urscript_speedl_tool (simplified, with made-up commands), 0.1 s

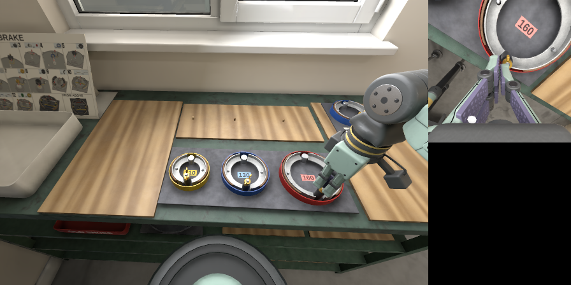R 265 394 218, 0 100 0, 84 0 54, 1. Base. Camera 493, 0 74 67, 100 0 0

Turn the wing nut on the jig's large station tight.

speedl(in_tool([-0.001, -0.032, 0.027, 0.00, 0.00, 0.00]), a=5)
rq_move(255)
set_base([0.000, 0.000, 0.00])
